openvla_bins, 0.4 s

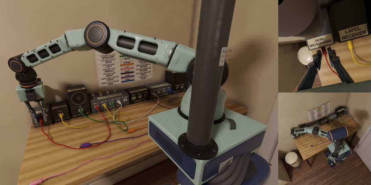R -484 126 743, -6 87 49, 88 -18 43, 24. Base. Camera 437, -2 -93 -36

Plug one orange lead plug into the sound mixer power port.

151 105 112 128 101 117 42 128 128 128
